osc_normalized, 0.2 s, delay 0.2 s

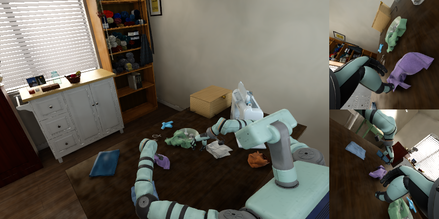R 580 0 153, 14 14 -98, 69 70 20, 23, tips 12 21 104, 18 57 105, 4 57 105. L 750 204 106, 30 10 -95, -66 74 -13, 31, tips 12 -17 105, 17 -61 105, 3 -61 105. Base. Camera -24 540 845, 76 -44 -47, -54 -84 -8

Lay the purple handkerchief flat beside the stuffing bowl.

[0.000, 0.000, 0.000, 0.000, 0.000, 0.000, 0.43, 0.000, 0.000, 0.000, 0.000, 0.000, 0.000, 0.000, 0.000, 0.000, 0.011, 0.002, -0.086, 0.064, 0.014, -0.130, 0.21, 0.000, 0.000, 0.000, 0.000, 0.000, 0.000, 0.000, 0.000, 0.000, 0.000, 0.000, 0.000]
